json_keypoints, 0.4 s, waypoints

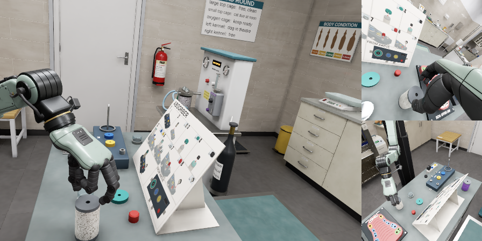R 733 -77 135, -1 0 -100, 100 -2 -1, 61, tips 20 19 149, 30 99 150, 8 98 149, -14 49 78. Base. Camera 1038 -528 524, -23 92 -33, 95 29 15
{"arm": {"points": [733.6, -76.1, 254.9, 692.5, -75.9, 135.1, 773.2, -77.3, 134.6], "thumb": [20.3, 18.8, 148.6], "index": [30.2, 98.8, 150.1], "middle": [7.9, 98.4, 149.4], "ring": [-13.5, 48.8, 78.4]}, "base": [0.0, 0.0, 0.000]}

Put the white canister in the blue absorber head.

{"arm": {"points": [732.5, -76.9, 252.7, 686.7, -76.6, 132.8, 778.1, -78.2, 132.7], "thumb": [19.3, 10.9, 148.6], "index": [30.2, 101.8, 150.1], "middle": [7.9, 101.4, 149.4], "ring": [-13.5, 48.8, 79.4]}}
